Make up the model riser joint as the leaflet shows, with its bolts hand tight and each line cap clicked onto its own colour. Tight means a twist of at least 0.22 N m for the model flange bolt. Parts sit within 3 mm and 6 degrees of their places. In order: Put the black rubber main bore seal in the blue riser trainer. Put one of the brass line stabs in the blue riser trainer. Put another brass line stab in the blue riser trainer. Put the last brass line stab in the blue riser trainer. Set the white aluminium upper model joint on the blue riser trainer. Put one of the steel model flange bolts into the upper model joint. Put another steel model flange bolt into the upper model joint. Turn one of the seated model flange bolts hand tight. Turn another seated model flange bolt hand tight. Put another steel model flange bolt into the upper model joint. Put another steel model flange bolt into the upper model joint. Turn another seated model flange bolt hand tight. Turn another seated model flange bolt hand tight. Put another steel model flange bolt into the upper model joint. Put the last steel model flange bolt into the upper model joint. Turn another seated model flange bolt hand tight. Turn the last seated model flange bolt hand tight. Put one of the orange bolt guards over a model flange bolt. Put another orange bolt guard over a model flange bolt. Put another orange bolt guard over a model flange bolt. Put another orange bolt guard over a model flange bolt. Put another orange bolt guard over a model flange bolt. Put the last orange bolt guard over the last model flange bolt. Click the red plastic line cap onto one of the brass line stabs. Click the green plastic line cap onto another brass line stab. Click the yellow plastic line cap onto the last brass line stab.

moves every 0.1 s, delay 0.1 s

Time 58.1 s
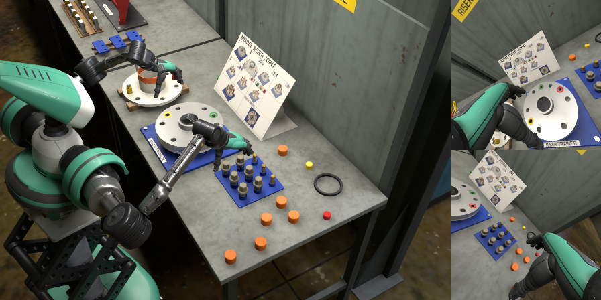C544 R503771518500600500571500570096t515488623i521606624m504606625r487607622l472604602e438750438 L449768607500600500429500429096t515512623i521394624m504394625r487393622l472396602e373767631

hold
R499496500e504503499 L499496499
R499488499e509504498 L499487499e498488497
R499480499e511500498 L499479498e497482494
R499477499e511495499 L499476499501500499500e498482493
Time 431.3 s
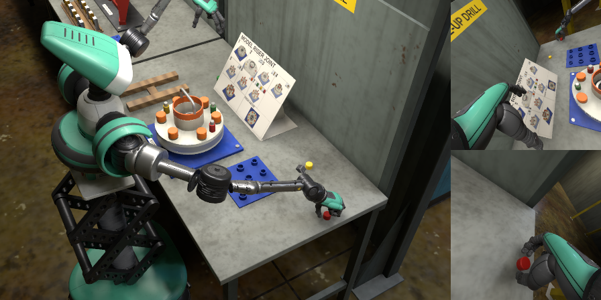C544 R592845521500600500597500524038t515521624i524573626m506573625r490540566l479540559e492772493 L483753687499600500406499535096t515511623i523398625m507395625r490460566l478461560e408765679

R500501500t500511500i500494500m500489500 L505498522500488500500t500486501i500512500m500512500e494490503
R499501500t500498500i500494500m500499500 L507501529500484499500i500512500m500512500
R499502500t501510497i499495498m500494497r500500499 L508503531500482499500t500496499i500511500m500512500
Rt502522492i498489496m499489494r500500497l500500498 L508504531501482500500t500498498i500512500m500512500
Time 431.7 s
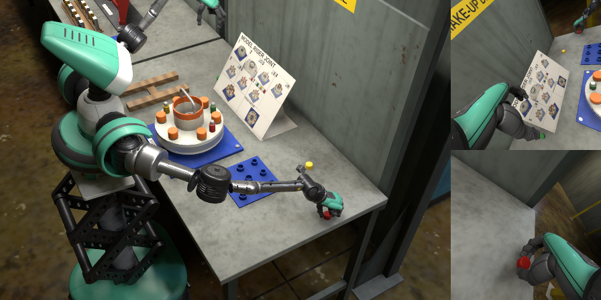C544 R592845521500600500597500524023t515527625i524563626m507566626r490540566l479540559e492772493 L486753697499600499401500516068t515496626i523415625m507411625r490460566l478461560e406761680

R500501500t503525491i498490496m499488495 L508505531501482500500t500492499i500505500m500512500
R500500500t502522493i498492497m499490496r500500497l501500497 L508506531501482499500t500490500i500505500m500505500
R500499500t502520493m500490496r500500497 L507511531501482499500t500489500m500504500
R500498500l501501498 L507516530501483499500t500494500i500506499m500504499r500500499l500500499
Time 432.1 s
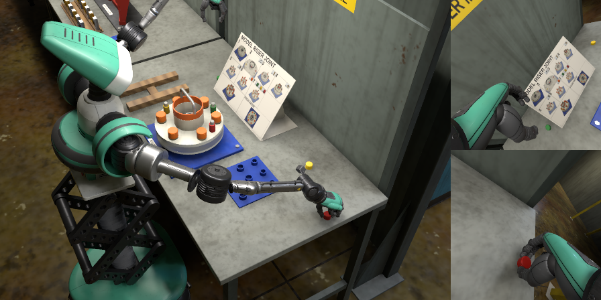C544 R592846521500600500597500524019t515529624i524561625m505565625r490540562l479540556e492772493 L489756710499600499401499490050t515488624i523424626m506423625r490460566l478461560e407759679

Rr500500497l500500498 L507523527501484500500t500500499i500501500m500502500r500500499l501500500
R500497501t501518494l500500498 L506528523501486500500t500500499r500500501
R497492502r500501497l500500498 L504531519501489500500t500490499i500503500m500504499r500500499l500499499
R492485507 L503533516501491500500t500498501i500499500m500499500r500500501l500499500
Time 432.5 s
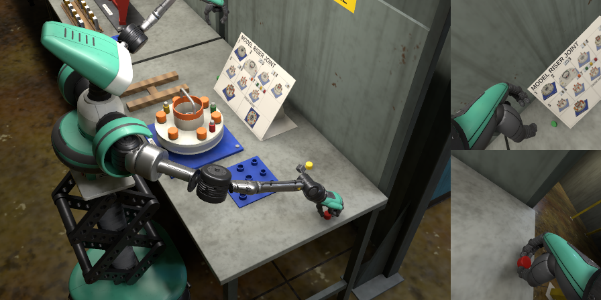C544 R592845521500600500597500524019t515530624i523562625m506566625r490540559l479540554e492772493 L492766721499600499405499468044t515485624i523426625m506425625r490460566l479461559e407761679

R478479518l500501498 L503535513500493499500t500499501m500499500
R464477530r499501498e488477475 L502536511500494499500r500500501l500500501
R457477535t501519493 L501536509501495500500
R455479537t501522492i499490497m500487495r499501499l500501499 L501536507501496500500
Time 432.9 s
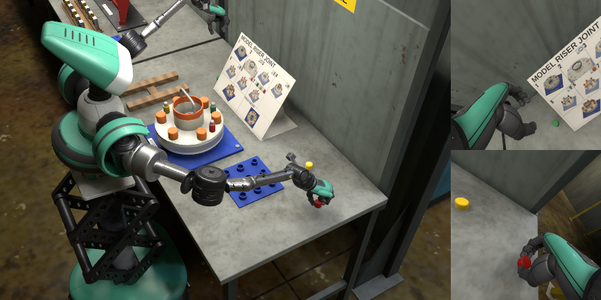C544 R581837531500600500597500524019t515530624i523562625m506566625r490541557l478541552e488765485 L493781727500600500409500459041t515482625i523425625m507425625r490460567l479460559e405769680

R455481538t501525490i498489496m500486494r500502499 L501537506500496500500
R455481538t502527490i498488496m500485494 L501537505500497500500
R455481538t502526490i498489496 L501537504500498500500
R454481538500500500500e499493499 L501537503500498500500
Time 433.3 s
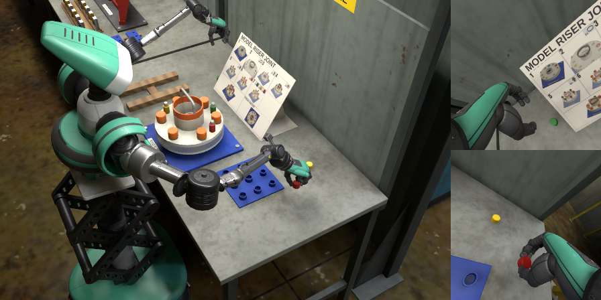C544 R562829546500600500597500524018t514530623i524560625m506566625r490543556l478542551e484762478 L494797729499600500411499454041t515482625i523425625m507425625r490460567l478461560e403776681

R455481539t503526490i498490497m499483493e502490504 L500537503
R455482539 L500537502
R454482539t503525491i498491497 L500537501500499499500
R454482539 L500538500
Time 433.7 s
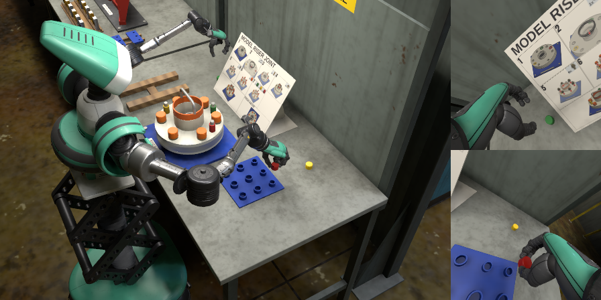C544 R543821563501600500597499523016t514531623i523559625m506566625r490543556l478542551e485759479 L494813730499600500412499453041t515482625i523425625m507425625r490460567l478461560e401783680

R455482538500500501500t503523492i499492497m500484494e511488521 L500537500
R455482538t503522493i499493498e512487526 L500536500
R454482538500500501500t503521493m500485494e512485529 L500532500
R454481539t503520493i498494498 L500524500
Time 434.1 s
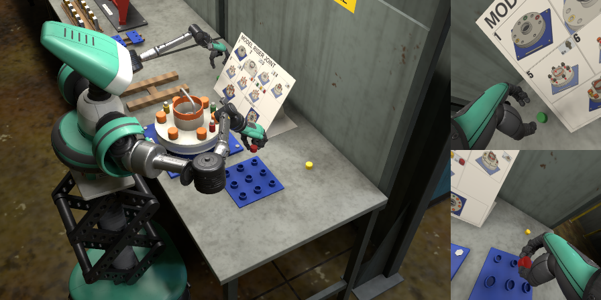C544 R523813579501600500597499523017t514531624i524559625m507566626r490543556l478542551e489754487 L494829730500600499412500452041t515482625i523425625m507425625r490460567l478461560e399790678

R454481539t503519494m499486494 L500515500
R454483539t502518494i499495498e509484544 L499510500
R454484539e507484545 L500504500
R455485538t502518494m500487495e504486546
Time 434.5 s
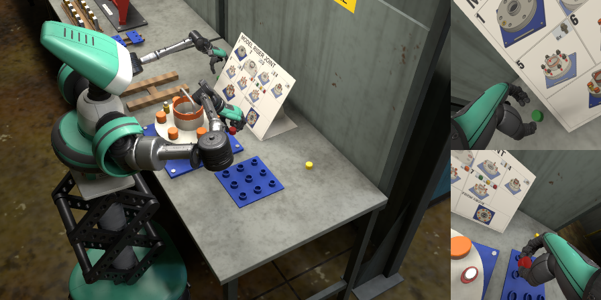C544 R504806595500600500597500523017t514531624i524559625m506566625r490543556l478542551e493748503 L494835730500600500412500452041t515482625i523425625m507425625r490460567l478461560e399792677

R461489532e501489542
R469493525t502519494i498494498m500486494e499492534
R479497517501500501500e498494523
R488502509e499499513
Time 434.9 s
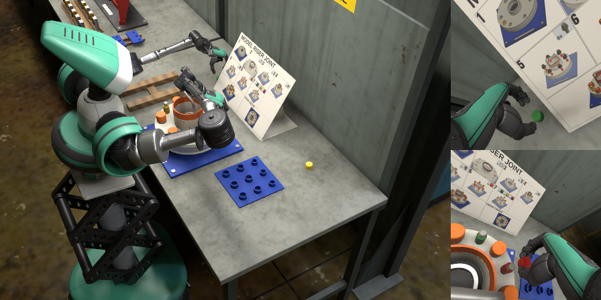C544 R489802608500600499597500523017t514531624i524559625m507566626r490543556l478542551e494743521 L494835730500600500412500452041t515482625i523425625m507425625r490460567l478461560e399792677

R495501504t502513496i499497499m499489496
hold
hold
Rt502514496
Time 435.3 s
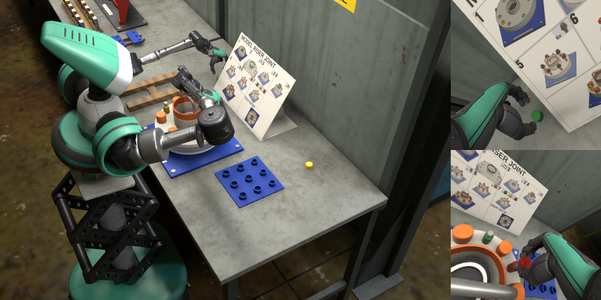C544 R487802609500600500597500523018t514530624i524560625m506566625r490543556l478542551e494743525 L494835730500600500412500452041t515482625i523425625m507425625r490460567l478461560e399793677

Rt502515496m500488496
hold
Rm500488495
Rt501515495
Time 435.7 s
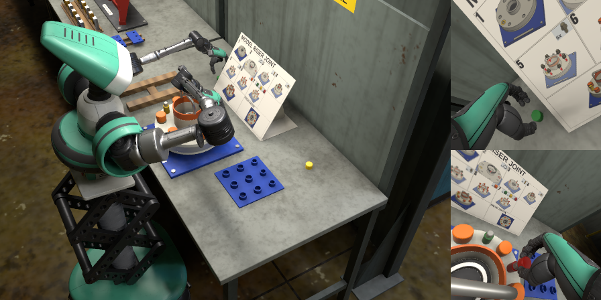C544 R487802609500600500597500523018t515530624i524560625m506566626r490543556l478542551e494743525 L494835730500600500412500452041t515482625i523425625m507425625r490460567l478461560e399793677

R500500500 L499500500
R500501500 L499502499
R500503500 L500504499
R500504500 L501505498
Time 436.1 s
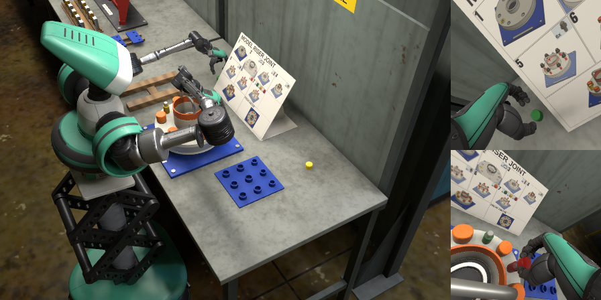C544 R487803609500600500597500523018t515530624i524560625m506565625r490543556l478542551e494743525 L494836730500600500412500452041t515482625i523425625m507425625r490460567l478461560e399793677

R500503501 L500506498
R500503501 L500506499
R500503500 L500506499501500500500
R500502500 L500505499
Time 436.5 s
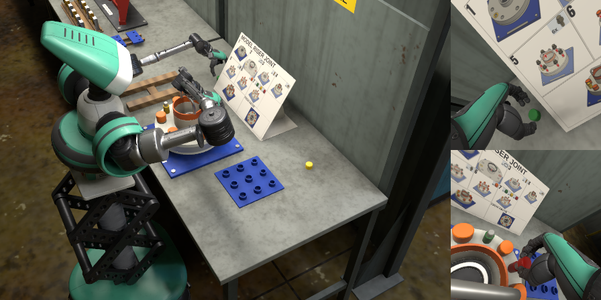C544 R487804610500600500597500523018t515530624i524560625m506565625r490543556l478542551e494743525 L494838730500600500412500452041t515482625i523425625m507425625r490460567l478461560e399794677

R500502500 L500505499
R500503500 L500505499
R500503500 L500506499
R500503500 L500505500
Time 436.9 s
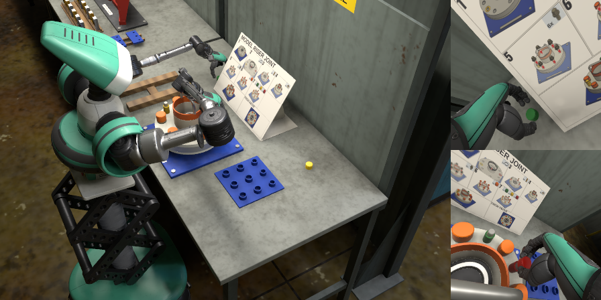C544 R487806610500600500597500523018t515530624i524560625m506565625r490543556l478542551e494744526 L494841729500600500412500452041t515482625i523425625m507425625r490460567l478461560e399795676

R499503500 L500505500
R499503500 L500506500
R500504500t500515495 L500506499
R500505500 L500505499
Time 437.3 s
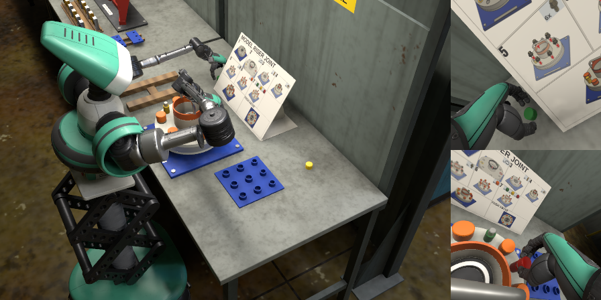C544 R487807610500600500597500523018t515530624i524560625m506565625r490543556l478542551e494745526 L494844729500600500412500452041t515482625i523425625m507425625r490460567l478461560e399795676

R500505500 L500504500
R500505500
R500505499 L500501500
R500505499
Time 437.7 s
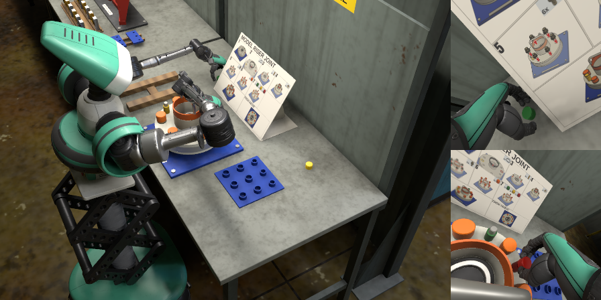C544 R487809610500600500597500523018t514530624i524560625m506565625r490543556l478542551e494746526 L494845729500600500412500452041t515482625i523425625m507425625r490460567l478461560e400796676

R500505500
R500507500t501519494i499496499m499487494
R500508499t502523493i499495499m499485494
R500509499t502526491i499493498m500484493 L500500500
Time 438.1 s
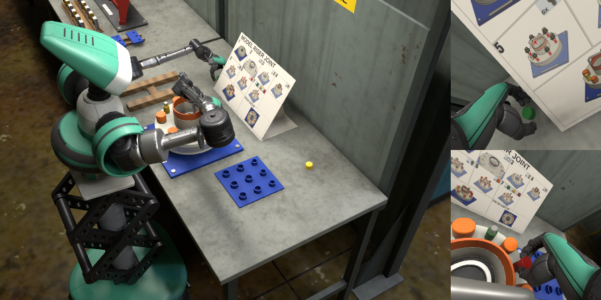C544 R487810610500600501597500523017t514530624i523559625m505565624r490543556l478542551e495747527 L494845729500600501412500452041t515482625i523425625m507425625r490460567l478461560e400796675

R500509499t502526490
R501500500500500500500
Rt501525491i499495498m499485494
R501501500
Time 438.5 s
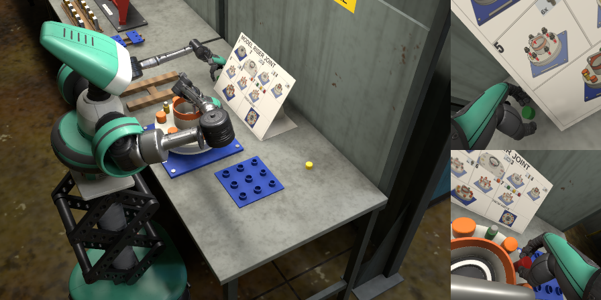C544 R487810610500600501597500523016t515530624i524558625m507565624r490543556l478542551e495747527 L494845729500600500412500452041t515482625i523425625m507425625r490460567l478461560e399796676

hold
hold
L501500500
R501501499499500501500t501518494i499497499m500488496 Lt500495500i500503500m500503500
R501500499t500505499i500499500m500497499 L501501500t500490500i500509500m500509500
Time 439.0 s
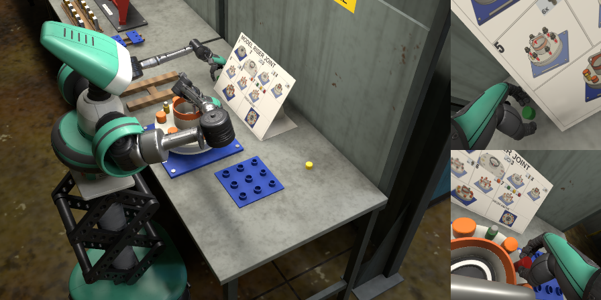C544 R487810610500600501597500523016t514531624i524558624m505565624r490543556l478542551e495747527 L494845729500600500412500452041t515482625i523425625m507425625r490460567l478461560e399796676

Rt500499500i500501500m500501500 L500501500t500487500i500512500m500512500
R501499499t500499500i500501500m500501500 L500501499t500489500i500511500m500511500
R501498499t500499500i500502500m500502500 Lt501492498i500504499m500503499r500500499l501500499
R500496499t500498500i500503500m500502500 L500501500t502481493i499506497m499508496r500500497l501500498
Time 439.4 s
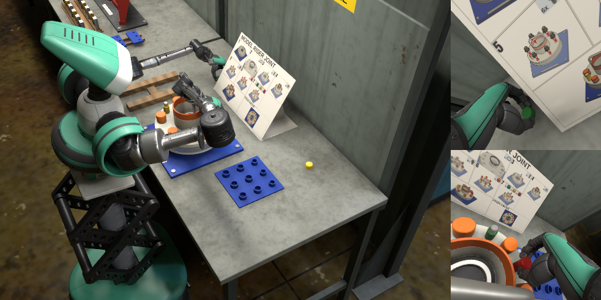C544 R487810610500600500597501524020t515528624i524560625m505567625r490543556l478542551e495747527 L494845729500600500412500452021t515472625i524437626m507434626r490460566l478461560e400796675

R500492499t500494500i500509500m500506500r500499502l500499501 L500502500t503472488i498510495m499512493l501500497
R501485500t500490500i500515500m500509501r500498504l500498504 L500500500t502475490i498510496m499513494r500500497
R505480499t500492500m501506500r500497505l501497504 Lt501482494i499509498m500512496r500500497l500500498
R516480496500499500500t500496500i500506500m501502500r500499506l501499505 L499498500t500482494m500513496r500500497l500500498
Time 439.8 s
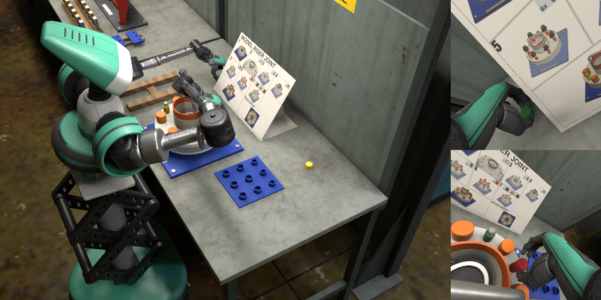C544 R488806610500600500597500523038t515520624i524572625m505574625r490542559l478540553e494746526 L494846729500600500412500452018t516468623i523437624m506433625r490460563l479460557e400796675

R527485493 Lr500500497l500500498
R534494491500499500500r500501503l500500503 L500498499r500500497l500499498
R537502489r500500502e500502480 L501496499
R538508489500499500500r500500502l500500502 L500489500t501482494i499507497m500512495r500499497l500499498
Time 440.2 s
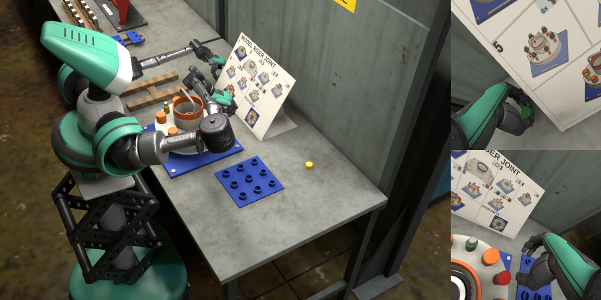C544 R499801607499600500597501525042t514518624i524575625m506575625r490541564l478539558e494745519 L494845729500600500412500452018t516469624i524438625m506434625r490460560l479460554e399796675

R537509490 L496479499
R536511490500499499500r500499501 L485465496500502500500
R535512489500499499500r500499501 L472456492500504500500t500483494i498506498r499499499l500499498
R535513489 L461456486500506500500t501479493i498508498m499513495
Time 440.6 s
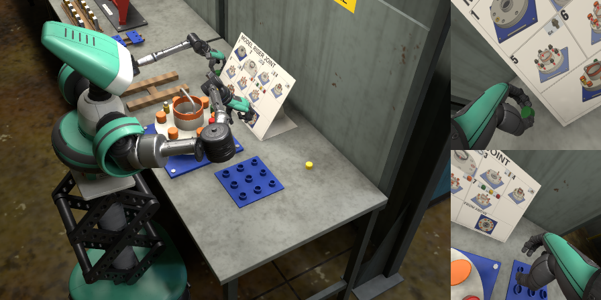C544 R515806602499600499596501526042t514518624i524575625m506575625r490540566l478539559e495748512 L490834728500600501412501453018t516469624i524438624m507434625r490459557l478459552e395795678

R535513490500499500500 L456462480499507501500t501476491i498510497m499515494r500499499
R535514490 L455469472499508501500t502472489i498512496m499516493r500498499
R535514490500499499500e500506494 L458473465499510501500e449487508
R535514490e500505496 L465476457498511501500t502473489
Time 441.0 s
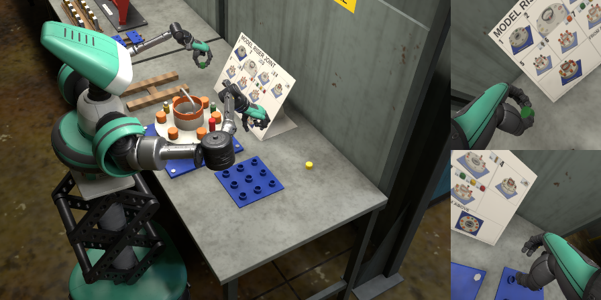C544 R530812598499600499596501528042t514518624i524575625m506574625r490540566l478539559e495752508 L472819719501600502407501463017t515468624i523438624m506434625r490457556l478458551e375794683

R535513490e500505497 L473478450498511501500
R535515489500499500500 L484483444498510501500t502475490i498511497
R535514490 L494485441499510501500
R535515490500499500500 L504487440499509501500
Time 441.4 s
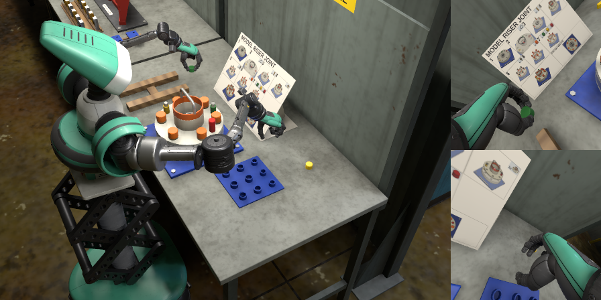C544 R545817594499600499596501529042t514518624i524575625m506574625r490540566l478539559e495755507 L463810697501600501403501477017t515468624i523438625m506434625r490457556l478458551e359787685

R535515491 L511487440499508501500t501476491i499510496
R535515491500499500500 L518488441499508501500t501477492i499509497m500515494
R534514491 L522489443499508500500t501478492
R534515491501499499500 L525491445499507500500i498507497
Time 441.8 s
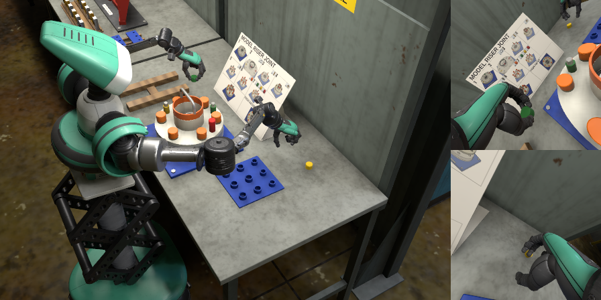C544 R560824590499600499595502530042t514518624i524575625m506574625r490540566l478539559e496759509 L468805672500600501401500489017t515468624i524439624m506434625r490457556l478458551e366791684

R534516491 L527492446499506500500t500482494i499505498m500513494
R534516491500499499500 L530493447499506500500t500486496i499503499m500511496
R532516492 L530495450499505500500
R526516493500499500500 L527497457500504499500t500485495i499504499
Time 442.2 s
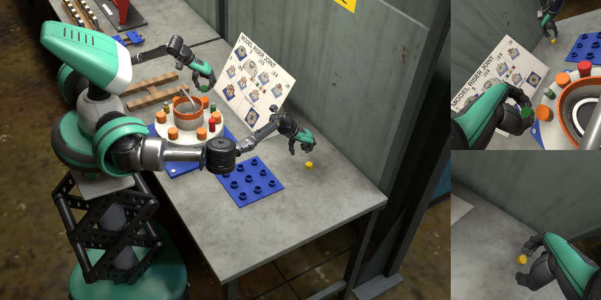C544 R575831586499600499595501532042t514518624i524575625m506574625r490540566l478539559e497765515 L480802650499600500400499498018t515469624i524438624m506434625r490457556l478458551e386795681

R519514495 L521499467500503499500m500511495
R512509498 L513501479t500483495i499505499m500512495
R506505500 L507502488499502500500t500484495
R502502500 L503501495t500483494i499505498
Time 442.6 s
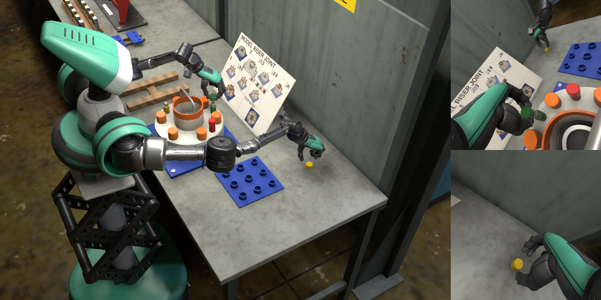C544 R583836584499600499595501532042t514518624i524575625m506574625r490540566l478539559e497770522 L488802637499600500400499502018t515469624i524438625m506434625r490457556l478458551e400796675

L501500499500500499500
hold
hold
hold
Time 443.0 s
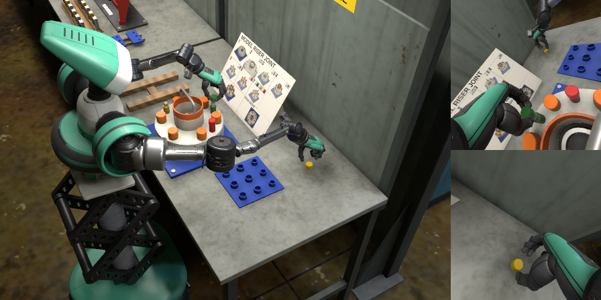C544 R583836584499600499595501532042t514518624i524575625m506574625r490540566l478539559e497770523 L489802636500600500400500502018t514469624i524439624m506434625r490457556l478458551e400797674

Lt501481494i499505498m500513494
R500502500 L499501500
R501504499 L498503499
R501506499 L498503499t502481494i498506499
R501506500501500499500 L499503499
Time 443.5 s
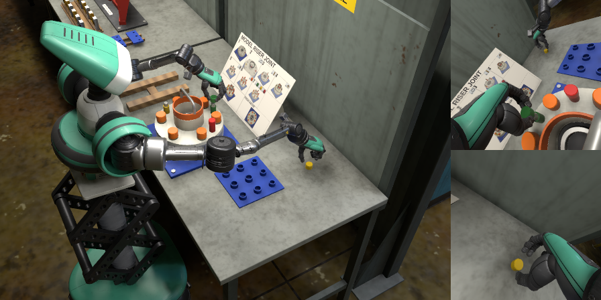C544 R583838583499600499595501532042t514518624i524575625m506574625r490540566l478539559e497771523 L488803636500600500400500502017t514469624i524439624m507434625r490457556l478458551e400797674

R501505500 L499502499
R501505499 L498502499
R501505500 L498502499
R500505500 L499503500
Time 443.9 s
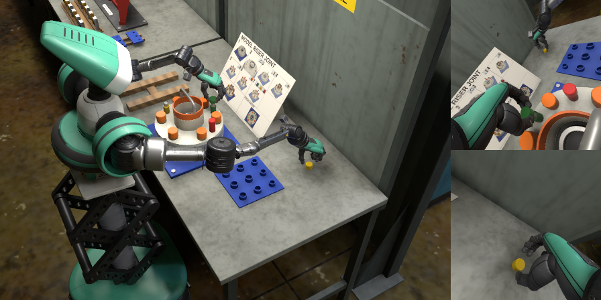C544 R584840583500600500595500532042t514518624i524575625m506574625r490540566l478539559e496772523 L488804636500600500400500502018t515469624i523439625m507434625r490457556l478458551e399798674

R500505500 L500503500
R500506500 L500503500t501482494i499505498
R500506500 L500503500
R500505500e500499502 L499503500
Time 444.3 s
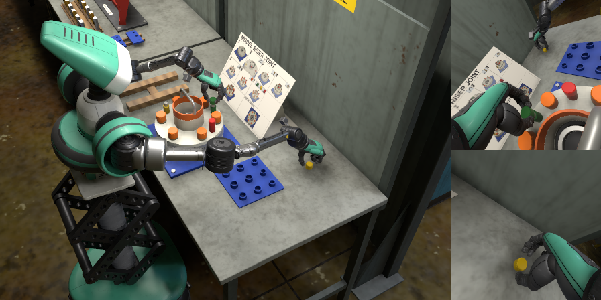C544 R584843583500600500595500532042t514518624i524575625m506574625r490540566l478539559e496774525 L488806636500600500400500502018t515469624i523439625m507434625r490457556l478458551e398798674

R500505500 L499504500
R500504500 L500504500
R499504500 L500505500
R499502500 L500505500
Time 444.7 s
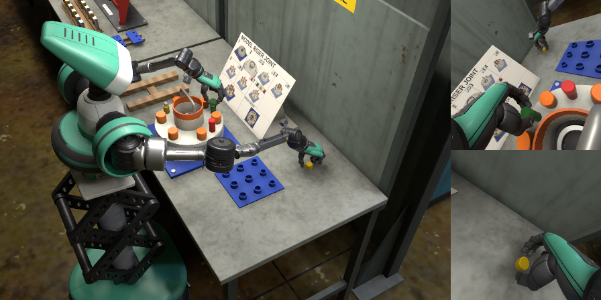C544 R584845584500600500595500532042t514518624i524575625m506574625r490540566l478539559e496774525 L488808636500600500400500502018t515469624i523439624m507434625r490457556l478458551e398799674

L499505500
R500500499 L499505500
L500506500
L500507500t502478492i499507498m499514494
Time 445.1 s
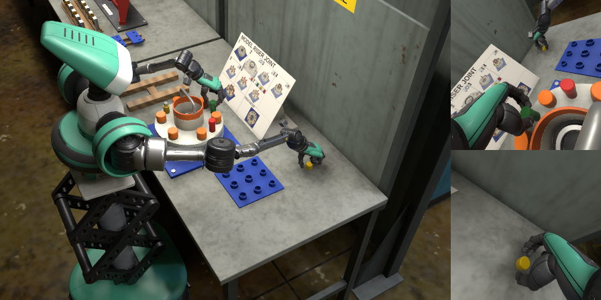C544 R584845583500600500595500532042t514518624i524575625m506574625r490540566l478539559e496774526 L488809636501600500400501502017t515469624i523439624m507434624r490457556l478458551e397800674

L500509501500500501500t503474490i499508497m499516493
L500509501t503471489i498510497m499517493
L501500501500500500500t503471488
L500500501500500501500
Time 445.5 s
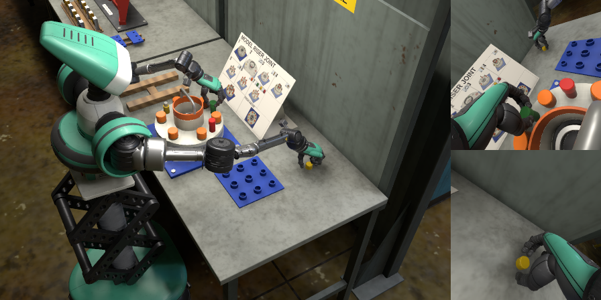C544 R584845583500600500595500532042t514518624i524575625m506574625r490540566l478539559e496774525 L488810636501600500400501502016t515468624i523440624m506435624r490457556l478458551e397800674

hold
hold
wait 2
R500501500t501501500 Lt502474490i499508497m500516493
Rt501507500i500494500m500494500 L500500501t501488497i499504499m500507498
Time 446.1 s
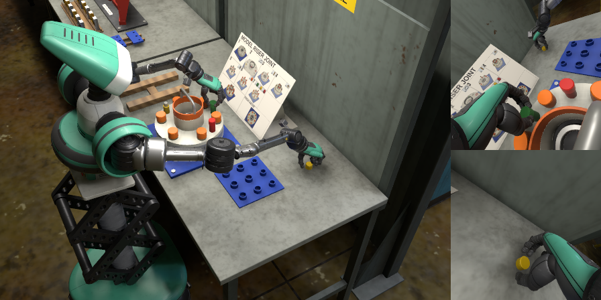C544 R584845583500600500595500532042t515518624i524575625m506574625r490540566l478539559e496774525 L488810636501600500400501503016t515468624i523440624m506434624r490457556l478458551e397800674

R500501500t500512500i500489500m500489500 Lt500501500i500499500m500500501
R500501500t500511500i499489500m500489500 L500499501m500499500
Rt500504500i499495500m500496500 L499497501t500501500i500498500m500498500
R500501501t501507498i499498499m500497498r500500499l501500499 L499493501t500501499i500498500m500498499
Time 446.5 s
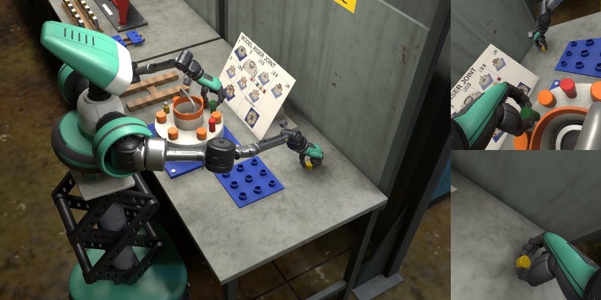C544 R584846583500600500595500532023t515528625i524565625m506565625r490540566l478539559e496775525 L488809636500600500400500502020t515471624i524438624m506433625r490457556l478458551e397800674

Rt502517495i499494498m500493497r500500497l501500497 L499486502t500503500i499497500m500497500
R500500500t503527490i499489496m499488495 L497481504500501500500t500511500i500489500m500490500r500502504l500502504
R500499500r500500497 L489482513500503500500t500510500i500489500m500491500r500501503l500501503
R500498500t502527490i498486496m499486495r500500497l500500498 L481485522500505501500t500507500m500496500r500502507l501502506
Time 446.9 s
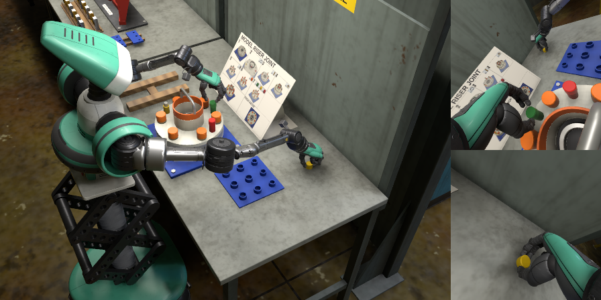C544 R584846583500600500595500532019t516531624i524565625m506565624r490540563l479539557e496775526 L487804637500600500400500504034t515477624i523430625m506425625r490458558l478459553e398798675

R499497500l500500498 L477488527500507501500t500502500m500502500r500500504l501500503
R499496500r500500497l501501498 L476489528500507500500i500500501r500500504l500500503
R499490500t501519493i498490497m501490496r500500497l501501498 L476491528500507500500r500500502l500500502
R498481500500499500500t501519494l500501498 L476492528500507501500r500500502
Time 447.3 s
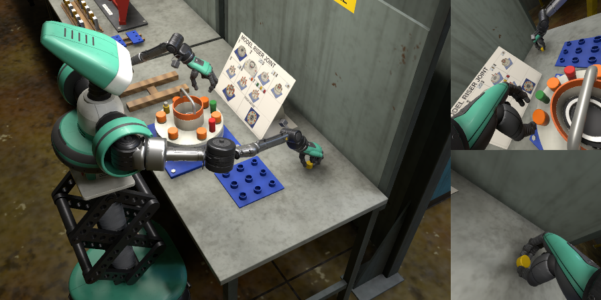C544 R584845583500600500595500532019t516531624i524564625m505564625r490540560l479540554e496774525 L477799649500600500401500513041t515482624i524425625m506425625r490459563l478460557e388795680

R490465503500497500500t501518494r500501497l500500498 L476492529500507501500m501500501
R481452508500495500500l500500498 L476492529500507501500r500501501l500500501
R469449512500492500500t501520493l500501498e500471472 L475492528500507501500r500501501
R461455514500489500500t501523491i499489496m499489495r499501499e498473473 L475493529500506501500
